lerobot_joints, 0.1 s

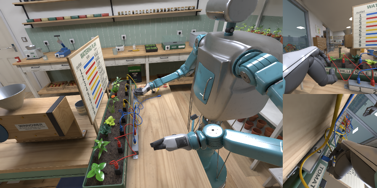R joints 6 33 -22 90 -15 10 -39, 550 -253 70, 98 -19 -10, 19 98 5, 0, tips 12 40 106, 18 54 110, 7 45 63. L joints -28 70 -1 130 -28 -35 133, 441 335 171, 63 -43 -64, -76 -50 -41, 12, tips 17 -28 106, 17 -66 108, 6 -44 74. Torso joints 380. Base. Camera 481 696 652, 1 -84 -54, -100 3 -7
{"right_j1.pos": 6.4, "right_j2.pos": 32.7, "right_j3.pos": -22.4, "right_j4.pos": 89.7, "right_j5.pos": -14.6, "right_j6.pos": 10.3, "right_j7.pos": -38.8, "right_grip.pos": 0, "right_thumb_x.pos": 12.0, "right_thumb_y.pos": 39.8, "right_thumb_z.pos": 105.9, "right_index_x.pos": 18.5, "right_index_y.pos": 54.1, "right_index_z.pos": 110.1, "right_middle_x.pos": 6.6, "right_middle_y.pos": 45.0, "right_middle_z.pos": 63.0, "left_j1.pos": -28.1, "left_j2.pos": 69.7, "left_j3.pos": -0.9, "left_j4.pos": 129.6, "left_j5.pos": -28.2, "left_j6.pos": -34.8, "left_j7.pos": 133.3, "left_grip.pos": 12, "left_thumb_x.pos": 17.2, "left_thumb_y.pos": -27.9, "left_thumb_z.pos": 106.3, "left_index_x.pos": 17.4, "left_index_y.pos": -65.7, "left_index_z.pos": 107.7, "left_middle_x.pos": 6.0, "left_middle_y.pos": -43.9, "left_middle_z.pos": 73.9, "t1.pos": 380.4, "forward.pos": 0.0, "left.pos": 0.0, "turn_left.pos": 0.0}

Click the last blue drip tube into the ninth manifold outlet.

{"right_j1.pos": 5.1, "right_j2.pos": 31.1, "right_j3.pos": -21.0, "right_j4.pos": 86.0, "right_j5.pos": -15.1, "right_j6.pos": 13.4, "right_j7.pos": -40.0, "right_grip.pos": 0, "right_thumb_x.pos": 22.0, "right_thumb_y.pos": 63.8, "right_thumb_z.pos": 86.9, "right_index_x.pos": 25.6, "right_index_y.pos": 27.8, "right_index_z.pos": 86.8, "right_middle_x.pos": 6.6, "right_middle_y.pos": 44.3, "right_middle_z.pos": 62.8, "left_j1.pos": -26.8, "left_j2.pos": 70.2, "left_j3.pos": -1.9, "left_j4.pos": 129.9, "left_j5.pos": -27.4, "left_j6.pos": -35.5, "left_j7.pos": 132.8, "left_grip.pos": 13, "left_thumb_x.pos": 16.8, "left_thumb_y.pos": -27.3, "left_thumb_z.pos": 106.4, "left_index_x.pos": 17.1, "left_index_y.pos": -65.7, "left_index_z.pos": 107.6, "left_middle_x.pos": 5.7, "left_middle_y.pos": -44.0, "left_middle_z.pos": 73.2, "t1.pos": 379.2, "forward.pos": 0.0, "left.pos": -0.1, "turn_left.pos": 0.0}
